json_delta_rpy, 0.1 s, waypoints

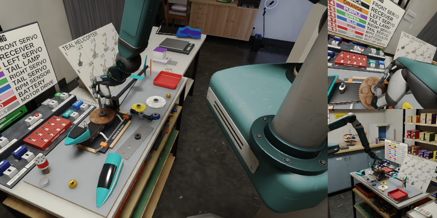R 425 469 152, -14 23 -96, 87 49 0, 30, tips 16 16 107, 16 78 108, 7 43 74. Base. Camera -188 359 604, 76 -17 -63, -18 -98 5

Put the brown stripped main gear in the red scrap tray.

{"arm": {"position": {"x": -1.3, "y": 0.4, "z": -33.5}, "rotation": {"roll": 0.1, "pitch": -0.2, "yaw": -0.2}, "thumb": {"thumb_x": -0.8, "thumb_y": -0.7, "thumb_z": 0.5}, "index": {"index_x": 0.2, "index_y": 0.5, "index_z": 0.0}, "middle": {"middle_x": 0.0, "middle_y": 0.0, "middle_z": -0.1}}, "base": {"forward": -0.1, "left": 0.0, "turn_left": 0.0}}
